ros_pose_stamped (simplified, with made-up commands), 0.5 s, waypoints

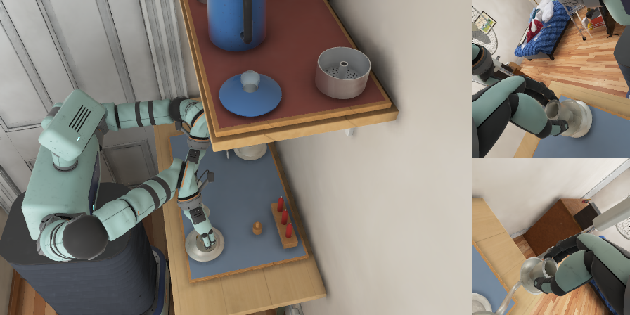R 486 -234 237, 0 0 -100, 36 -93 0, 29, tips 14 19 104, 20 60 106, 5 60 106. L 447 -38 238, 0 0 -100, 31 95 0, 29, tips 13 -19 105, 21 -60 105, 5 -60 105. Base. Camera 566 -798 1273, 1 63 -78, 100 -5 -3
right_pose: {position: {x: 0.4857, y: -0.2343, z: 0.2371}, orientation: {x: -0.983, y: -0.184, z: 0.000, w: 0.001}}
right_gripper: {position: 0.0287}
right_thumb: {thumb_x: 0.0136, thumb_y: 0.0187, thumb_z: 0.1043}
right_index: {index_x: 0.0204, index_y: 0.0598, index_z: 0.1056}
right_middle: {middle_x: 0.0053, middle_y: 0.0600, middle_z: 0.1058}
left_pose: {position: {x: 0.4474, y: -0.0376, z: 0.2382}, orientation: {x: -0.158, y: -0.987, z: -0.002, w: 0.003}}
left_gripper: {position: 0.0288}
left_thumb: {thumb_x: 0.0131, thumb_y: -0.0188, thumb_z: 0.1045}
left_index: {index_x: 0.0207, index_y: -0.0602, index_z: 0.1049}
left_middle: {middle_x: 0.0046, middle_y: -0.0602, middle_z: 0.1051}
base: {forward: 0.0000, left: 0.0000, turn_left: 0.000}

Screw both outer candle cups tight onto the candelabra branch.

right_pose: {position: {x: 0.4846, y: -0.2350, z: 0.2395}, orientation: {x: -0.765, y: -0.644, z: 0.002, w: 0.000}}
right_gripper: {position: 0.0384}
right_thumb: {thumb_x: 0.0126, thumb_y: 0.0144, thumb_z: 0.1044}
right_index: {index_x: 0.0204, index_y: 0.0654, index_z: 0.1056}
right_middle: {middle_x: 0.0053, middle_y: 0.0646, middle_z: 0.1058}
left_pose: {position: {x: 0.4456, y: -0.0385, z: 0.2397}, orientation: {x: 0.353, y: -0.936, z: -0.001, w: 0.002}}
left_gripper: {position: 0.0369}
left_thumb: {thumb_x: 0.0131, thumb_y: -0.0147, thumb_z: 0.1045}
left_index: {index_x: 0.0206, index_y: -0.0638, index_z: 0.1049}
left_middle: {middle_x: 0.0046, middle_y: -0.0639, middle_z: 0.1050}
